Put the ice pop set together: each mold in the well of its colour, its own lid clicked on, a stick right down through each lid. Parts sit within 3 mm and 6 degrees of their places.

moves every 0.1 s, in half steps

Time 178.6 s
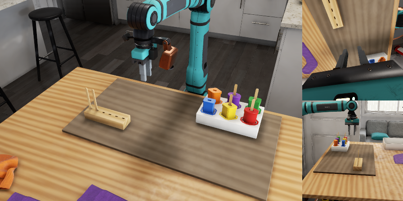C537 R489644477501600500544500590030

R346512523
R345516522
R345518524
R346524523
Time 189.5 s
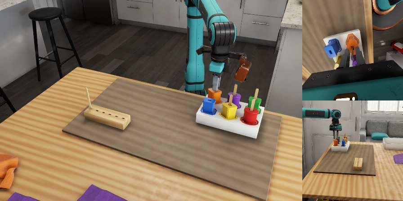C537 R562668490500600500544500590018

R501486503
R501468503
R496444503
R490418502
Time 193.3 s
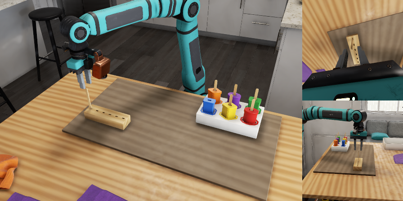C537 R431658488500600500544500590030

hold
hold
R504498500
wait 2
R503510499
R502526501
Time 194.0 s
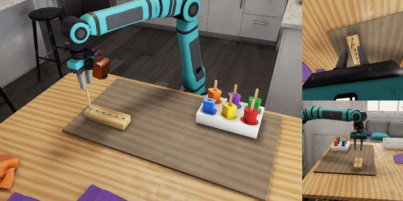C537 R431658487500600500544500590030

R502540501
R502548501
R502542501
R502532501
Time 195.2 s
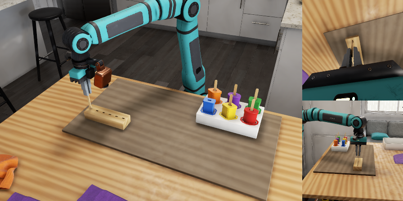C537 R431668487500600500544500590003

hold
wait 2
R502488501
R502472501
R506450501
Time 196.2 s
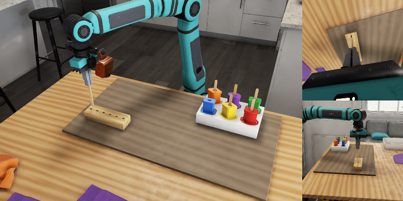C537 R436655487500600500544500590002

R622420488
R637432489
R645444486
R649450486
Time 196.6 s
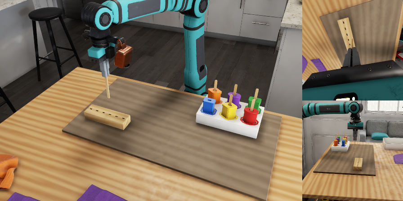C537 R455645485500600500544500590002

R651456487
R651460487
R654466486
R654468486
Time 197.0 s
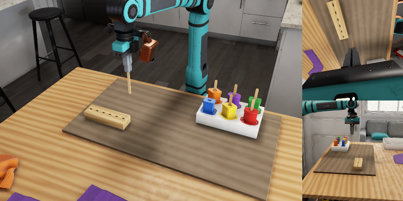C537 R478639482500600500544500590002

R654472486
R656474487
R654476486
R656480485
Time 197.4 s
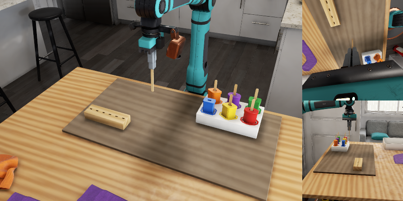C537 R501635479499600500544500590002

R656484485
R656486485
R656490487
R656494487
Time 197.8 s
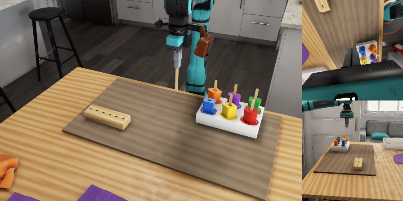C537 R524634477499600500544500590002

R656500487
R649510486
R638520487
R612530490
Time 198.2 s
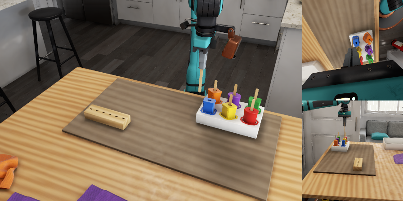C537 R546635474499600500544500590002

R579532494
R546530498
R522522500
R509516500
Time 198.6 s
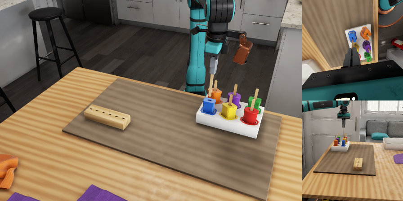C537 R554640473500600500544500590002

hold
hold
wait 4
R498498504
R497498505
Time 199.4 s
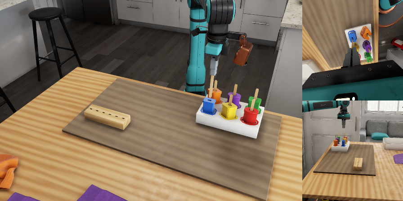C537 R554641473500600500544500590002

hold
hold
hold
hold
R501514503
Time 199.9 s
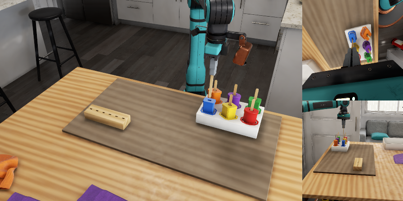C537 R553641474500600500544500590002

R501526503
R501532503
R501532503
R500540504
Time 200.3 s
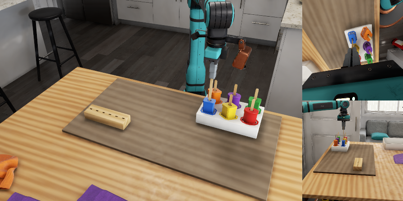C537 R554645474500600500544500590002

R500556504
R499580502
R499598502
R499600502
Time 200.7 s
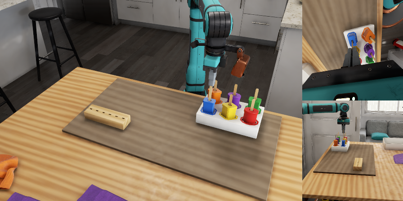C537 R553652474500600500544500590002

R501590503
R501568503
R501548503
hold
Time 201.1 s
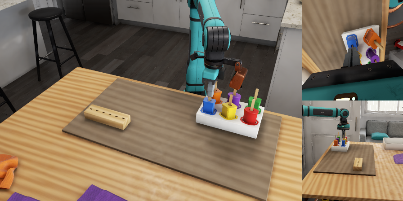C537 R553666474500600500544500590002

hold
hold
hold
R501508503500498500516
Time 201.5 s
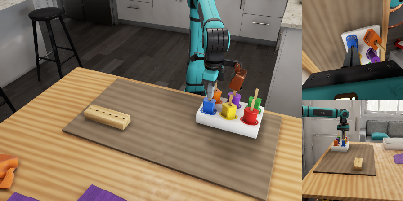C537 R553666474500600500544500590002

hold
R501504503
hold
R499488502
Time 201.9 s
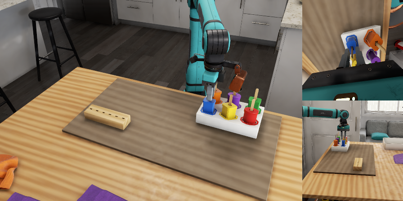C537 R554668474500600500544500590018

R499472502
R500446504
R501414512
R502392528
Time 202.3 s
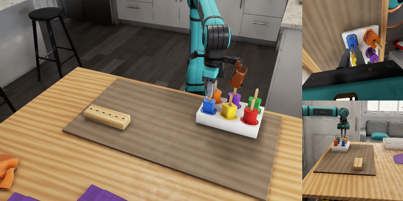C537 R553662474500600500544500590018

R502380550
R501384574500500500540
R502392597500500500540
R503404613500500500540
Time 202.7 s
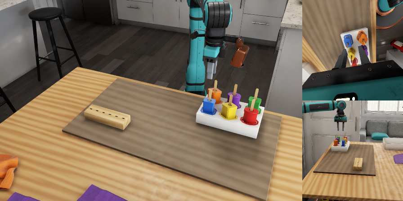C537 R554647481500600499543500590035

R503418622502502501540
R504440620502502501540
R503466606502500501526
R502492581500500500500
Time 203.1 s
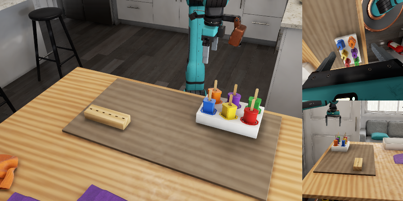C537 R554635500500600500544500590110

R501508552
R500514527
hold
hold
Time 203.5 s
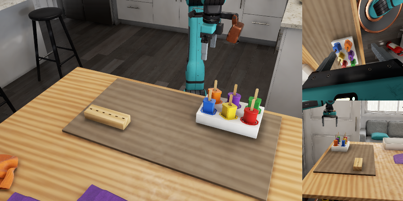C537 R554636506500600500544500590110

hold
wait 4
R504498502
hold
hold
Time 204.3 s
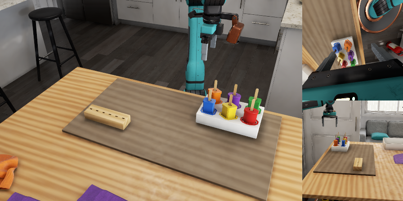C537 R555636506500600500544500590110

hold
R502500501
hold
hold
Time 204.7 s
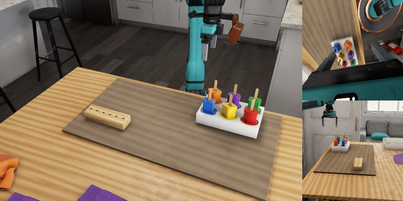C537 R555636506500600500544500590110

hold
hold
hold
hold
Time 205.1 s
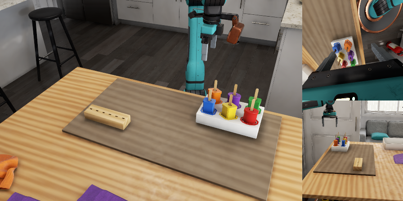C537 R555637506500600500544500590110

done
